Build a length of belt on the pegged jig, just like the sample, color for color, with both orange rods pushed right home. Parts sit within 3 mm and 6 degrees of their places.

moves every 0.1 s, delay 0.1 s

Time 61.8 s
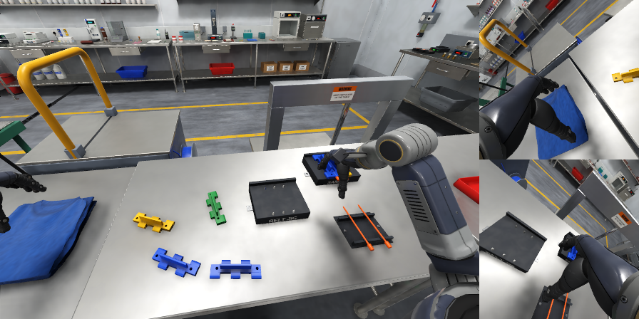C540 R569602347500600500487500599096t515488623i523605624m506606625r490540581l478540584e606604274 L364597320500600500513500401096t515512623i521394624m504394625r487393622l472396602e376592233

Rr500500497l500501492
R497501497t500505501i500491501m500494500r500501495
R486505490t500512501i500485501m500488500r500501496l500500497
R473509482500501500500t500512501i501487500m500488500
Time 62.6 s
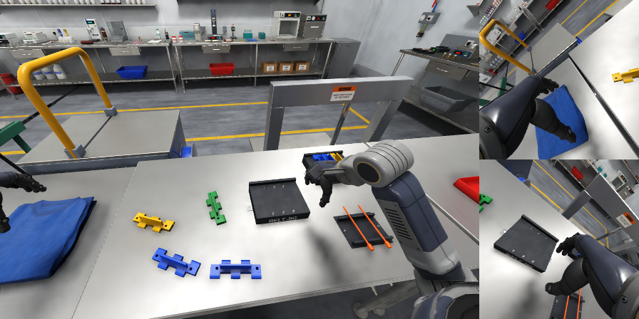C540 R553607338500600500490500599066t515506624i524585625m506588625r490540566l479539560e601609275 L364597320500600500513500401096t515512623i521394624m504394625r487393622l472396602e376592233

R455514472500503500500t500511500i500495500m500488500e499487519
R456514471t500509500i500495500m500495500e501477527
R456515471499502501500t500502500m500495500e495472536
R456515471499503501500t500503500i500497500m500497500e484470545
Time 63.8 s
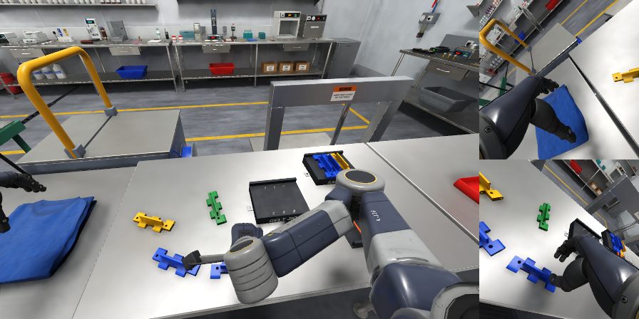C540 R498630304501600500500500600033t515522624i524571625m506571626r490540566l479539560e564582317 L364597320500600500513500401096t515512623i521394624m504394625r487393622l472396602e376592233

R499511498e496495502
hold
R501499499500500500500
hold
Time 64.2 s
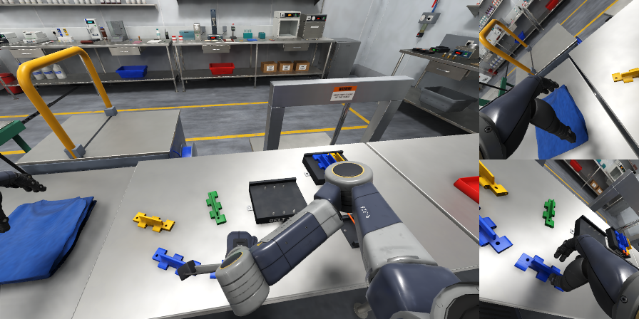C540 R496636303500600500501500600033t515523624i524571625m506571625r490540566l479539560e560579319 L364597320500600500513500401096t515512623i521394624m504394625r487393622l472396602e376592233

hold
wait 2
R502500499
R502499499
hold
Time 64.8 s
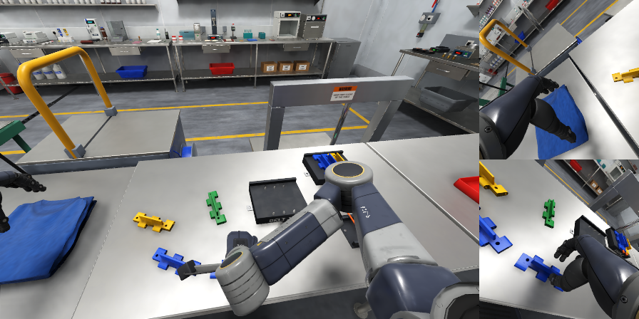C540 R496636303500600500501500600033t515523624i524571625m506571625r490540566l479539560e561579319 L364597320500600500513500401096t515512623i521394624m504394625r487393622l472396602e376592233

hold
R501509499t500501500i500499500m500498500
R500517500t500505500i500496500m500495500
R500520500m500495500
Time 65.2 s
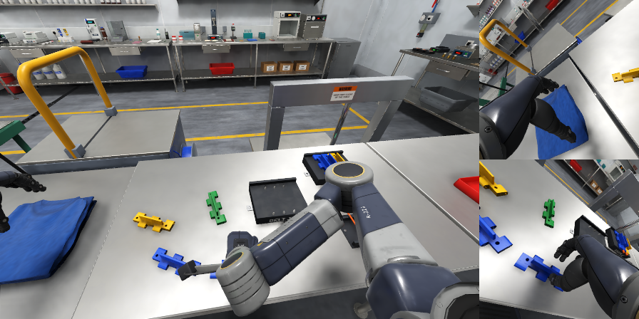C540 R496637303500600500501500600033t515523624i524571625m506571625r490540566l479539560e561580318 L364597320500600500513500401096t515512623i521394624m504394625r487393622l472396602e376592233

R501518499t500504500i500496500m500495500
R502515499t500504500i500496500m500495500
R501511499i500496500m500495500e499502499
R501506499t500504500i500496500m500495500
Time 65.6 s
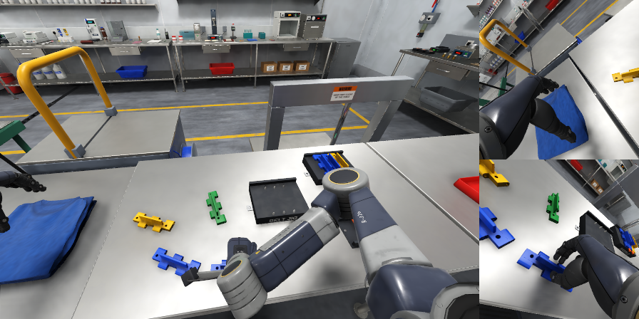C540 R496645303500600500501500600022t515528624i524566625m506564626r490540566l479539560e561583317 L364597320500600500513500401096t515512623i521394624m504394625r487393622l472396602e376592233

R501502499t500504500i500496500m500494500
Rt500504500i500496500m500494500
Rt500504500i500495500m500494500
Rt500504500i500495500m500494500
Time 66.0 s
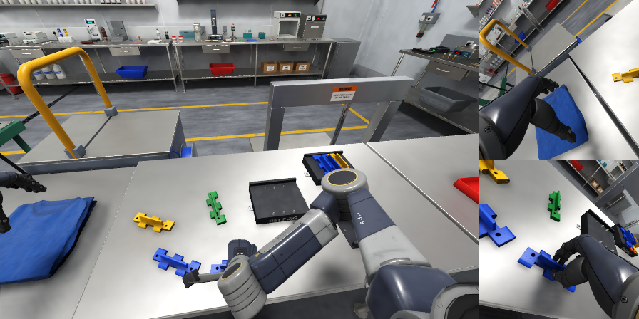C540 R496647303500600500501500600011t515533624i524561625m506557626r490540566l479539560e561584317 L364597320500600500513500401096t515512623i521394624m504394625r487393622l472396602e376592233

Rt500504500i500495500m500495499
Rt500499500i500495500m500499499
Ri500495500
R501497499500501500500t500504499i499499500m500497499
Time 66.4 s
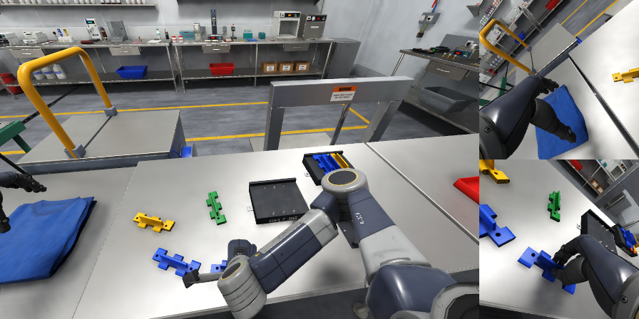C540 R496647303500600500501500600004t515535625i524555626m507553626r490540566l479539560e561584317 L364597320500600500513500401096t515512623i521394624m504394625r487393622l472396602e376592233

R502485500500503500500t500510498i499499499m499495499r500500498l500501498
R502472502500505500500t501511497m499495498r500500497l501500497e498490503
R504468505500510500500i499497499r500500497l501500497e493478506
R506469508500516500500t500508498m500495498r500500497l501501497e490471507
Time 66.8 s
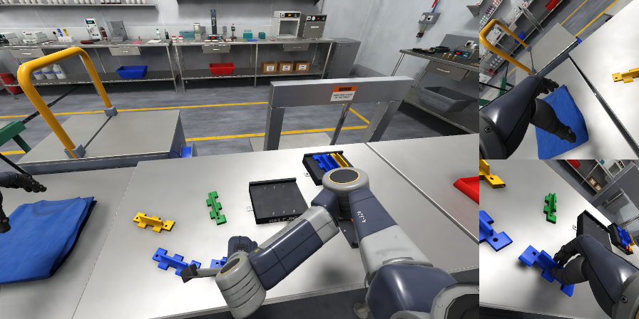C540 R497641304500600500505500600002t515536625i524555626m506552626r490540564l479539558e560582318 L364597320500600500513500401096t515512623i521394624m504394625r487393622l472396602e376592233

R508471513500518500500i499495498m500495498r500500497l500500498e495466506
R510474517500518500500r500500497l500500498e501464504
R513480522500519500500i500496498r500500497l500500498e505463502
R515485525500519500500e509463499
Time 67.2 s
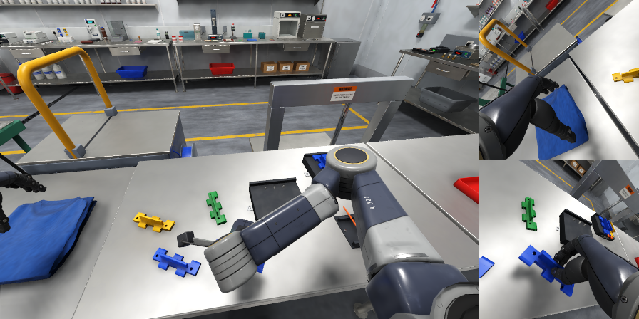C540 R500628309500600500530500595002t515536625i523554625m506552626r490540561l479539555e558568320 L364597320500600500513500401096t515512623i521394624m504394625r487393622l472396602e376592233

R517490527500519499500e508465497
R517494528500518499500i499497499r500501499l500501499e509470496
R516497528501518500500e506471495
R517499528501519500500e506481496
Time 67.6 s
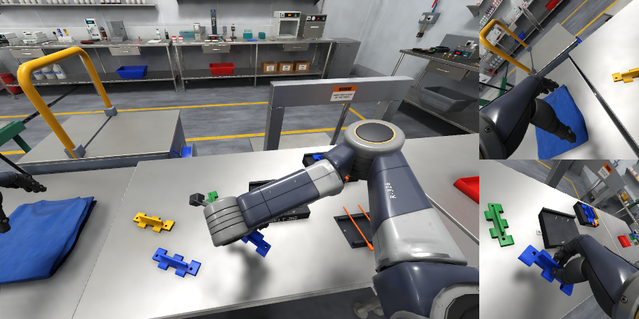C540 R506624321501600500555500583002t515536625i524554625m506552626r490540559l479540553e562553319 L364597320500600500513500401096t515512623i521394624m504394625r487393622l472396602e376592233

R517499529500519500500r499501499l500501499e506492497
R517499529500518500500
R517500528501518500500
R517500528501518500500
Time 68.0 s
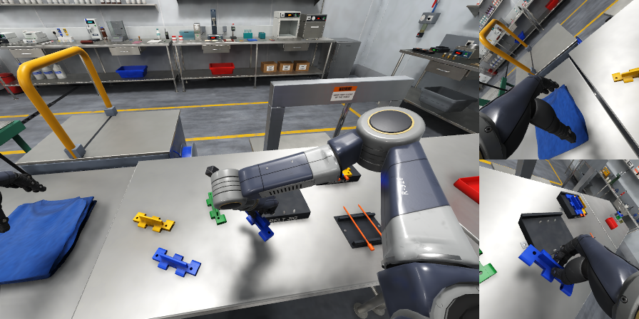C540 R513623334501600500576500564002t515536625i524554625m506552626r490541558l478541552e565548318 L364597320500600500513500401096t515512623i521394624m504394625r487393622l472396602e376592233

R517499528500518500500
R517499528500519500500
R517500528501519499500e498503501
R517501528501518499500e495505502
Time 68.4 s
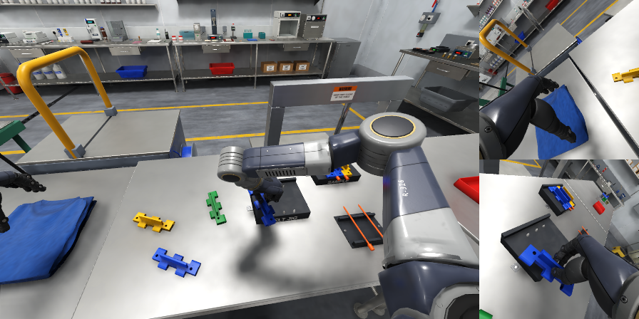C540 R520623347500600500591500540002t515536625i524554625m506552626r490542558l478541552e567550318 L364597320500600500513500401096t515512623i521394624m504394625r487393622l472396602e376592233

R516506528500515500500e496508502
R515513525500512500500e494512503
R510518516t499508497i499497499m499494497r500501500e494514503
R505519507501502500500e496512502
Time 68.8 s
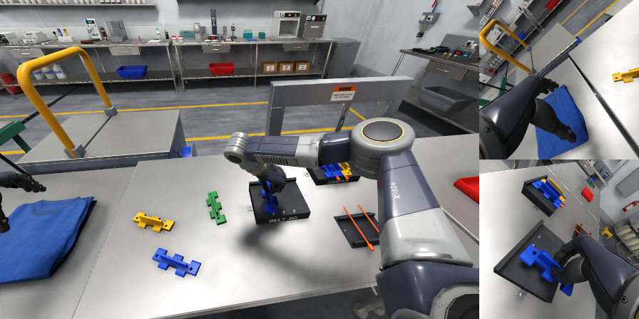C540 R527627359501600499598499518002t515536625i524554625m506552626r490542558l478541552e565554319 L364597320500600500513500401096t515512623i521394624m504394625r487393622l472396602e376592233

R502512501
hold
hold
R502499499
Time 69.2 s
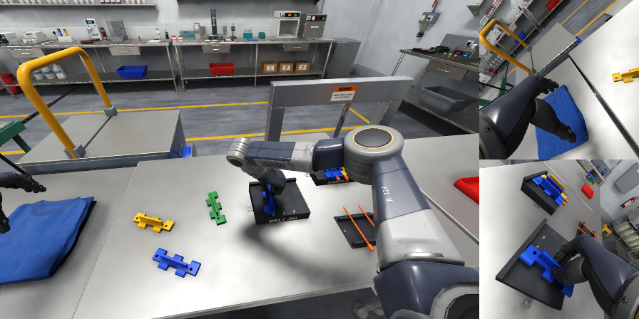C540 R528632361501600500599499516002t515536624i523554625m506552626r490542558l478541552e564557319 L364597320500600500513500401096t515512623i521394624m504394625r487393622l472396602e376592232

R502499500500499500500
R501499500498494498500
R500499500496489497500
R500502499497491498500
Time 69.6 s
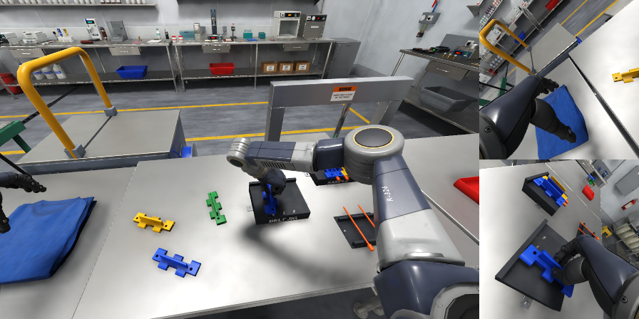C540 R528632361502600499598498520002t515536624i523554625m506552626r490542558l478541552e564557319 L364597320500600500513500401096t515512623i521394624m504394625r487393622l472396602e376592232

R501504498
R501506499
R501506500
R501506499
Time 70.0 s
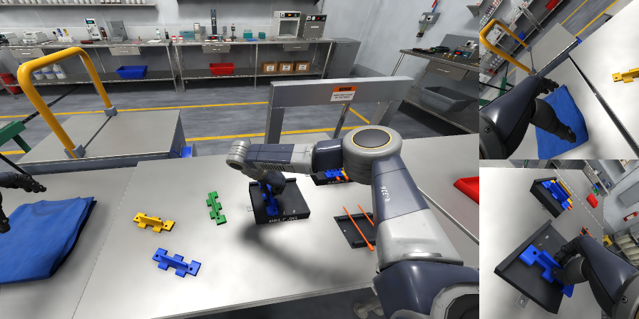C540 R528634361504600496596497527002t515536624i523554625m506552626r490542558l478541552e564558320 L364597320500600500513500401096t515512623i521394624m504394625r487393622l472396602e376592233

R501506499
R501505499
R501503499
hold
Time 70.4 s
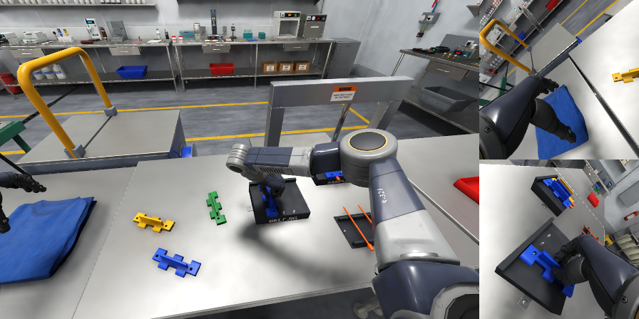C540 R528637361504600496596497527002t515536624i523554625m506552626r490542558l478541552e563560320 L364597320500600500513500401096t515512623i521394624m504394625r487393622l472396602e376592233

hold
Rt499506499i500498500m500496498
R501501499t500502500i500499500m500499500
Rt500499500i500501500m500501500
Rt500498500i500502500m500502500
Rt500497500i500504500m500503500
Rt500496500i500505500m500504500
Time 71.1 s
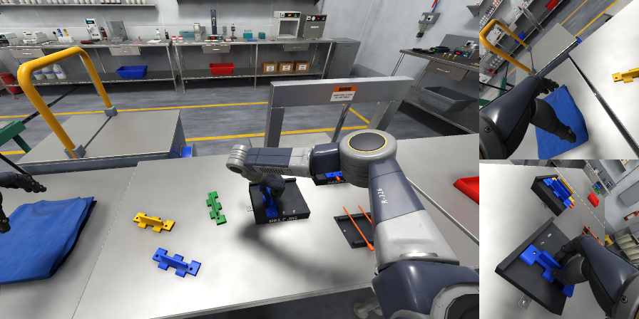C540 R528637361504600496596497527005t515534625i523556626m506553626r490542558l478541552e563560320 L364597320500600500513500401096t515512623i521394624m504394625r487393622l472396602e376592233

Rt500489500i500512500m500515500r500498503l500500502
R501497499i500512500m500516500r500498504l501498505
R501488499i500509500r500498504l500499504
R501477498r500498503l500500503e500484499
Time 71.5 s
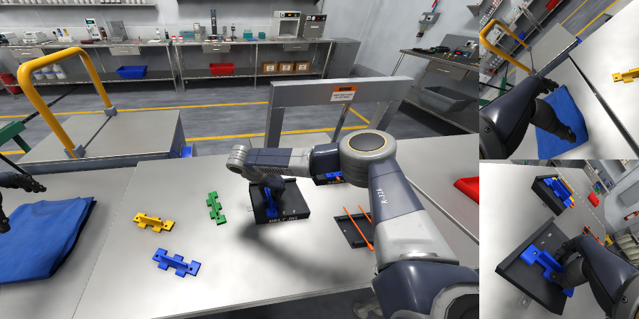C540 R528637361504600496596497527026t515525625i523567626m506566626r490541560l478541554e563560320 L364597320500600500513500401096t515512623i521394624m504394625r487393622l472396602e376592232

R496467495500498500500r500500502l500500502
R487464490501494500500r500500502
R474475480501490500500r500500502l500500501
R463490472500486501500r500500502l500500501e482494502
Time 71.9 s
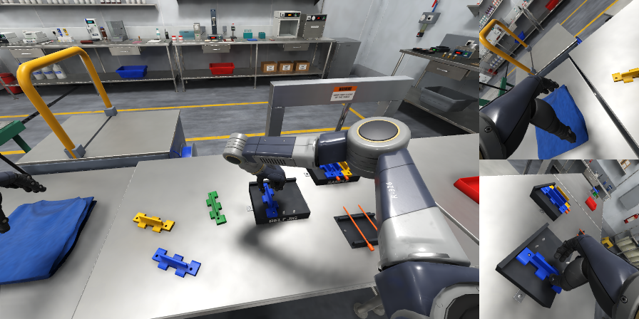C540 R525624359505600497595497531033t515522625i523570626m506571626r490540564l478540558e563552319 L364597320500600500513500401096t515512623i521394624m504394625r487393622l472396602e376592232

R458499469500484501500e476490501
R456502469500484501500r500501501e469487500
R457503469500485501500l501499501e468493500
R458503469500485501500
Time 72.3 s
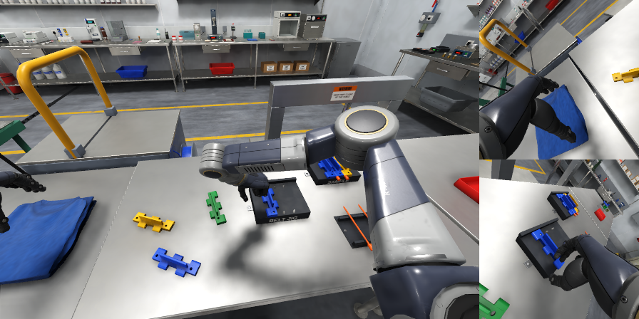C540 R507622347504600499586497552033t515522625i523570626m506571626r490540565l478540559e554547319 L364597320500600500513500401096t515512623i521394624m504394625r487393622l472396602e376592233

R458503469500485501500
R458502468500484502500e468505498
R457502468500484502500e467503496
R457502469500485501500e465504494
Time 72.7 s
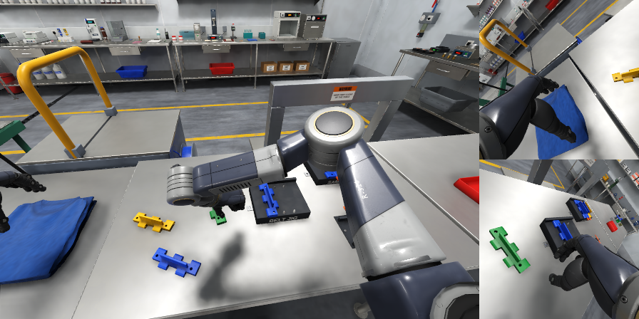C540 R488624333503600499571498570033t515522625i523570626m506571626r490540566l479539559e540548319 L364597320500600500513500401096t515512623i521394624m504394625r487393622l472396602e376592233

R457503469500485501500e464506492
R458503469500484501500e465505490
R458503469500484502500e466504488
R459505470500485502500e466506486
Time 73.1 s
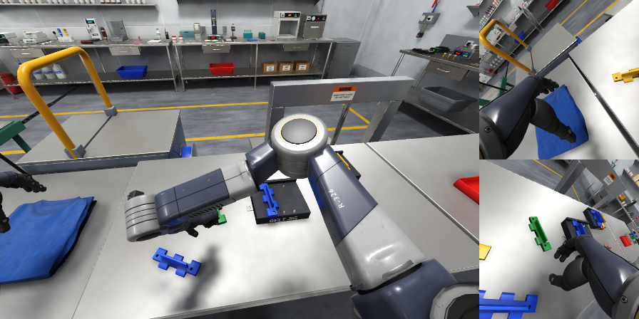C540 R469625320502600500553499585033t515522625i523570626m506571626r490540566l479539559e524550316 L364597320500600500513500401096t515512623i521394624m504394625r487393622l472396602e376592233

R464511473500487501500e469510486
R471518478500489501500e475513488
R483521486500492501500
R493519494500496501500
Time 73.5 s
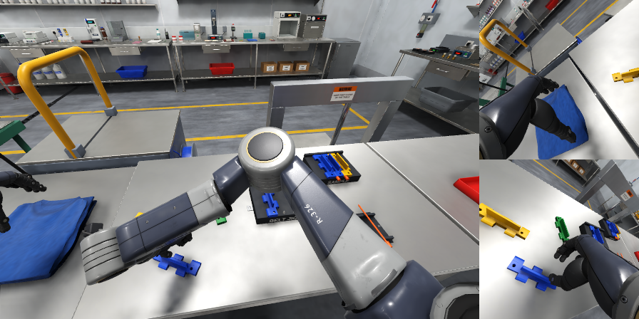C540 R452630309501600500535499594033t515522625i523570626m506571626r490540566l479539559e511554310 L364597320500600500513500401096t515512623i521394624m504394625r487393622l472396602e376592233

R499512498
hold
hold
hold
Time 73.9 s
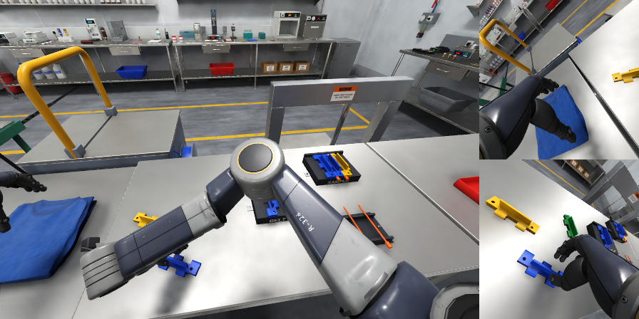C540 R450636308500600500532500595033t515522625i523570626m506571626r490540566l479539559e509558309 L364597320500600500513500401096t515512623i521394624m504394625r487393622l472396602e376592233

hold
R501508499t500506500i500495500m500495500
R500516499t500507500i500494500m500494500
R501520498t500507500i500494500m500494500
R501519499t500506500i500494500m500494500e495510497
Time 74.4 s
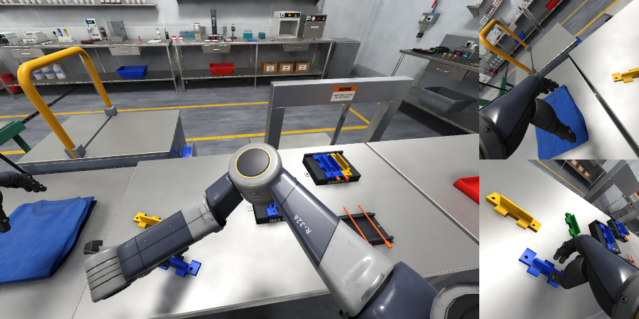C540 R450640308500600500532500595023t515528625i523566626m506566626r490540566l479539559e508560309 L364597320500600500513500401096t515512623i521394624m504394625r487393622l472396602e376592233

R501515499t500506500i500494500m500494500e495506497
R501510499t500506500i500494500m500494500
R501506498t500506499i500494499m500494499
Rt500506499i500494499m500494499
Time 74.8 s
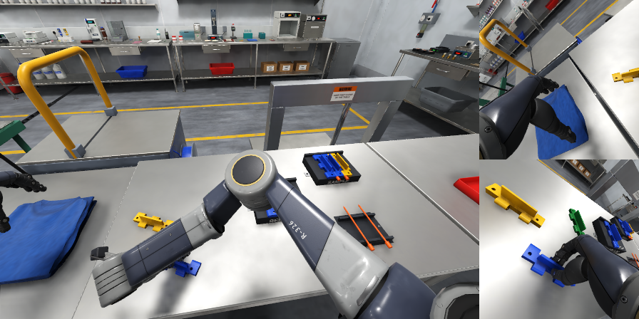C540 R450646307500600500532500595009t515535625i524558626m506559626r490540566l479539559e507563308 L364597320500600500513500401096t515512623i521394624m504394625r487393622l472396602e376592233

Rt500505500i500495500m500494500
Rt500500499i500501500m501500500
Rt501505498i499499499m500499499r500500499
Rt501508497i499498499m500498498r500500497l500500497
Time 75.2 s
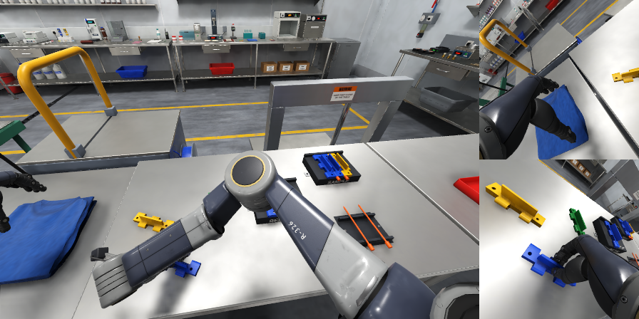C540 R450647307500600500532500595004t515536625i524556626m507556626r490540566l479539559e507564308 L364597320500600500513500401096t515512623i521394624m504394625r487393622l472396602e376592233

R501497500
R501484500500499500500i500496499m500497498r500500497
R502471500500496500500m500496498r500500497l501501498
R504464500500491500500l501501498e513475507
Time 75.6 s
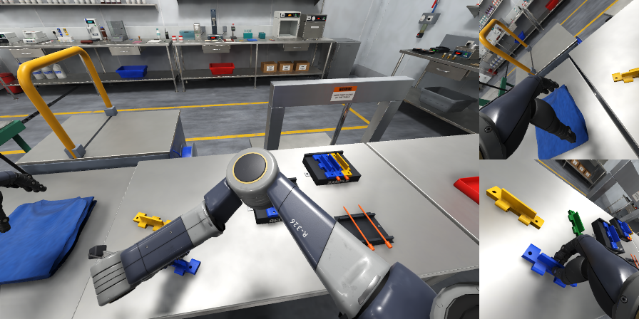C540 R450642307500600500530500595002t515538624i524556626m507556625r490540562l479539556e508562308 L364597320500600500513500401096t515512623i521394624m504394625r487393622l472396602e376592233

R507462502500486500500r500500497l501501498e519472509
R511464506500483500500r500501497l500500498e527471511
R516468509500482500500e533474512
R521474512499481500500l500501498e540477512
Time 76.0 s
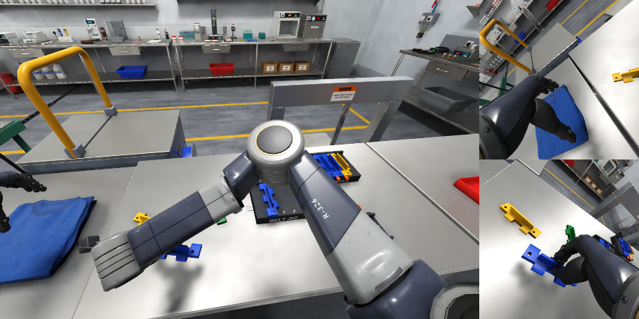C540 R453627310500600500509500600002t515538624i524555625m507555625r490541559l479540554e516551312 L364597320500600500513500401096t515512623i521394624m504394625r487393622l472396602e376592233

R525480514499481500500e545480511
R529486516500482500500r500501499e548484509
R530490517500482500500e552487507
R531495518500482500500e552491503
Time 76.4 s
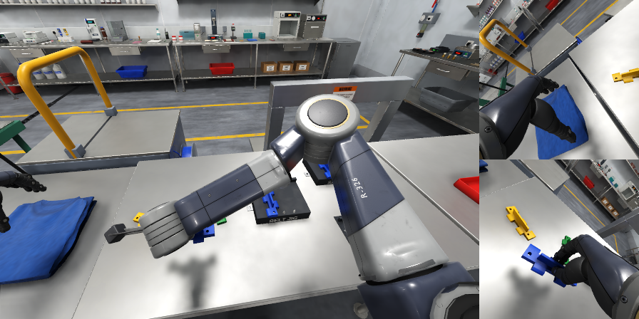C540 R464619316500600500481500598002t515538624i524555625m507555625r490541558l479541552e535542317 L364597320500600500513500401096t515512623i521394624m504394625r487393622l472396602e376592233

R531498518500482501500e555494500
R531499518500482501500e554496496
R531499518500482500500e553496492
R532499518500482500500e551498488
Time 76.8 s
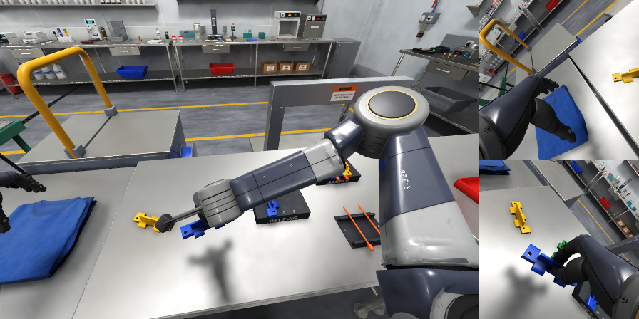C540 R477618324500600500455500589002t515538624i524555625m507555625r490542557l479541552e559538316 L364597320500600500513500401096t515512623i521394624m504394625r487393622l472396602e376592233

R532500518500482500500e549499485
R531500518500482500500e548510485
R531499519500482500500e549520484
R531499519500482501500e543523483
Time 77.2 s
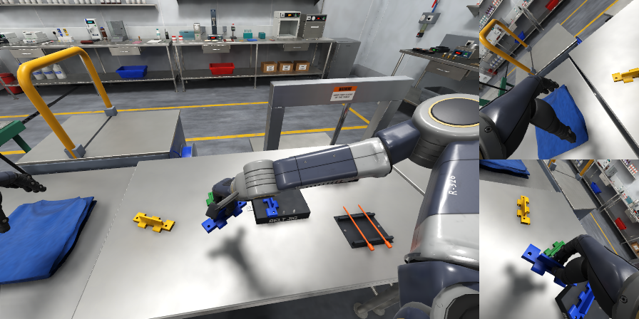C540 R490619333500600500433501574002t515538624i524555625m507555625r490542557l479541552e580539310 L364597320500600500513500401096t515512623i521394624m504394625r487393622l472396602e376592233

R532500519500481500500e536518482
R531500519501481500500e530517483
R531499518501481500500
R531499518500481500500
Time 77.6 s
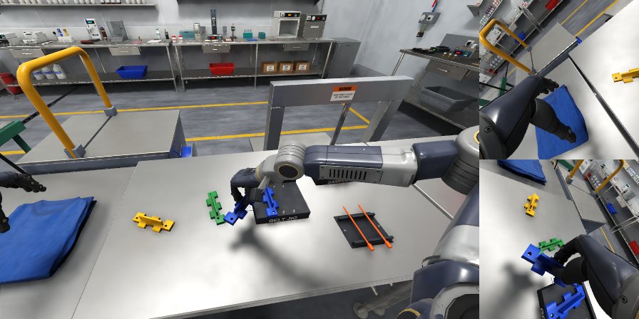C540 R504619341500600500415500553002t515538624i524555625m507555625r490542557l479541552e596548302 L364597320500600500513500401096t515512623i521394624m504394625r487393622l472396602e376592233

R531500518500481500500
R531500518500481500500
R531500518501481500500e504522498
R531500518501481500500e499517501
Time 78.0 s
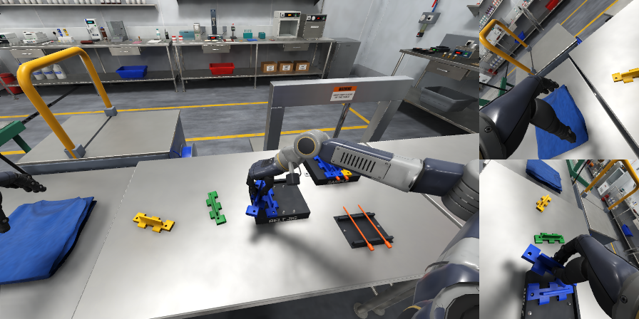C540 R517618350499600499404500528002t515538624i524555625m507555625r490542557l479541552e604561298 L364597320500600500513500401096t515512623i521394624m504394625r487393622l472396602e376592233

R531500518500481500500e495513505
R530501518500481500500
R530505518501482499500
R525516514501486499500
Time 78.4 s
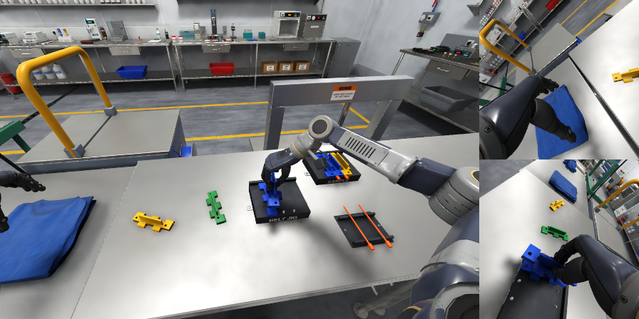C540 R530618358499600499400499500002t515538624i524555625m507555625r490542557l479541552e603566299 L364596320500600500513500401096t515512623i521394624m504394625r487393622l472396602e375591233

R518527509500490500500
R509529504e492513505
R503523501501498499500
R501512499
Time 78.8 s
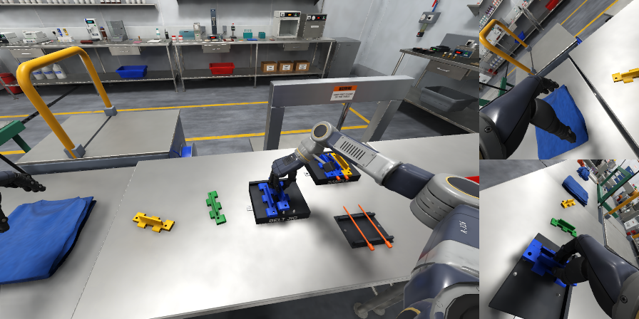C540 R536630361499600499401499488002t515538624i524555625m507555625r490542557l479541552e599573301 L364597320500600500513500401096t515512623i521394624m504394625r487393622l472396602e375592233

hold
hold
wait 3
R500499499
R499499499
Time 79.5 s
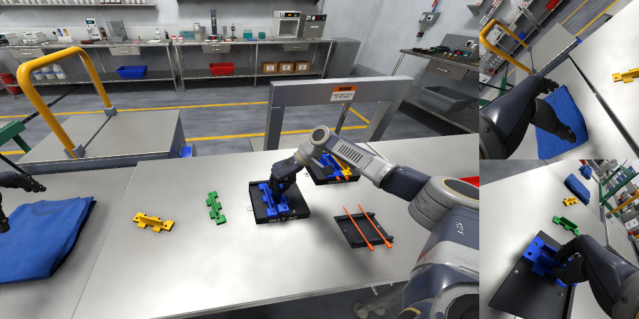C540 R537632362500600500401500487002t515538624i524555625m507555625r490542557l479541552e599574301 L364597320500600500513500401096t515512623i521394624m504394625r487393622l472396602e376592233

hold
hold
hold
R502500499498500503500
R503501499496500505500
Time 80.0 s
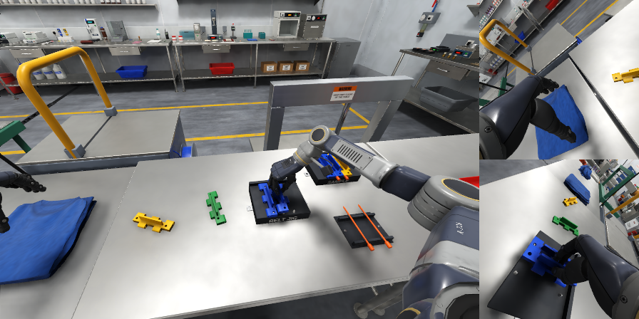C540 R536632362500600500401500487002t515538624i524555625m507555625r490542557l479541552e598574301 L364597320500600500513500401096t515512623i521394624m504394625r487393622l472396602e376592233

R502503500
R501504500t502506498i499496498m499497499r499501500
R501505499
R501506498
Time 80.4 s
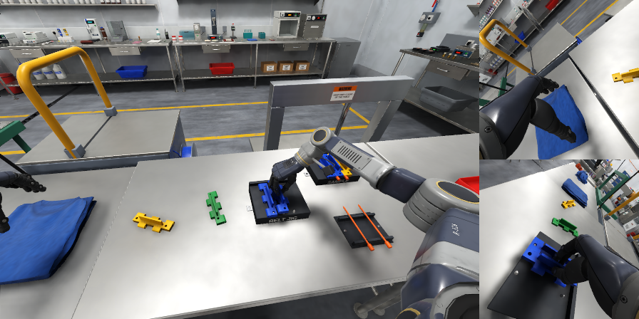C540 R537633362496600496401495487002t516538624i524555625m507555625r490542557l479541552e597577302 L364597320500600500513500401096t515512623i521394624m504394625r487393622l472396602e376592232

R501507499
R501506499
R500504499
R500502499
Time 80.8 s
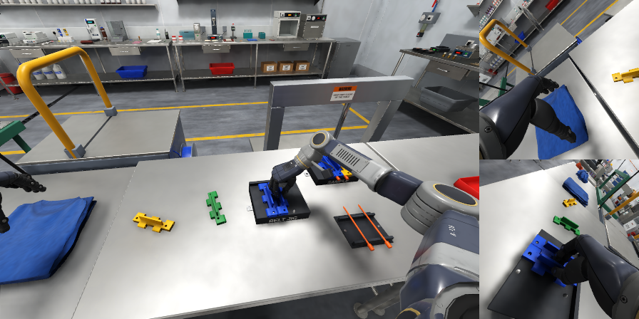C540 R537636362496600497401495487002t516538624i524555625m506555625r490542558l479541552e597579301 L364597320500600500513500401096t515512623i521394624m504394625r487393622l472396602e376592233

R501501499
hold
hold
R500500499t500504499i499497499m500498499
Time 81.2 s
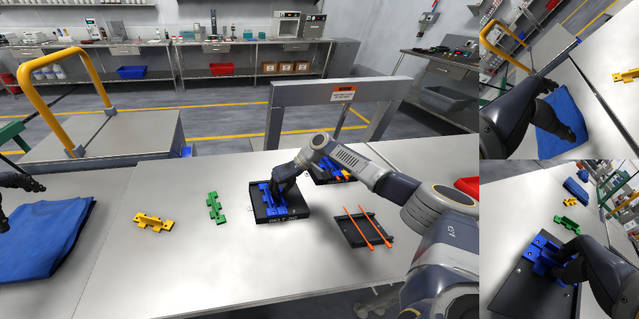C540 R537637362496600497401495487002t516538624i524555625m506555625r490542558l479541552e597579301 L364597320500600500513500401096t515512623i521394624m504394625r487393622l472396602e376592233

R500501499t500501500i500499500m500499500
Rt500499500i500501500m500501500
Rt500498500i500502500m500503500
Rt500497500i500504500m500504500
Rt500496500i500505500m500505500
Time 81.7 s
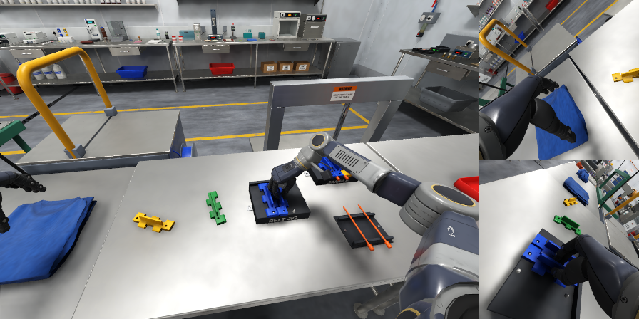C540 R537637362496600497401495487006t515536624i524557625m506557625r490542558l479541552e597579302 L364597320500600500513500401096t515512623i521394624m504394625r487393622l472396602e376592233

Rt500488500i500512500m500515500r500498503l500500502
R500498499t500489500i500511500m500517500r500498504l500500503
R500489499i500508500m500517500r500499503l500499503e501491501
R499477499m500506500r500500502l500500503
